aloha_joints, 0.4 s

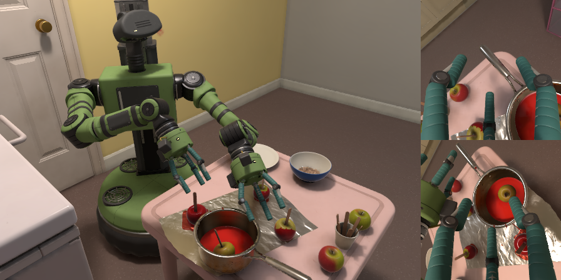R joints 85 -5 -65 71 -131 73 48, 614 175 669, 60 43 -67, 44 -88 -17, 58. L joints 59 34 -32 83 20 -70 -141, 732 326 649, 86 19 -48, 25 -96 8, 74. Torso joints 277. Camera 1267 128 1169, -86 11 -50, 14 99 -2
[1.038, 0.591, -0.554, 1.453, 0.348, -1.230, -2.467, 0.73, 1.491, -0.086, -1.131, 1.231, -2.283, 1.269, 0.846, 0.57, 0.277]

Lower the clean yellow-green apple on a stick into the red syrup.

done
